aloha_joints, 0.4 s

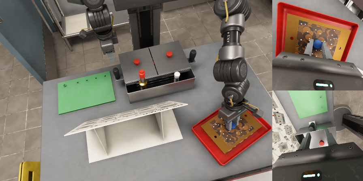R joints 122 35 -113 133 -69 16 92, 408 -228 210, 0 0 -100, -100 -6 0, 48. L joints 91 1 -132 33 -55 16 -22, 765 220 57, 31 13 -94, 39 -92 0, 28. Torso joints 765. Base. Camera 996 -151 865, -51 0 -86, 16 98 -9
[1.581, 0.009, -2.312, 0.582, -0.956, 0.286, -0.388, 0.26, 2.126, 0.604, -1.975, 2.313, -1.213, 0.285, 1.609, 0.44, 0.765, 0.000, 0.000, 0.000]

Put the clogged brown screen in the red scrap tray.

[1.518, -0.012, -2.333, 0.514, -0.922, 0.292, -0.387, 0.01, 2.127, 0.605, -1.975, 2.317, -1.212, 0.284, 1.612, 0.44, 0.765, 0.000, 0.000, 0.000]
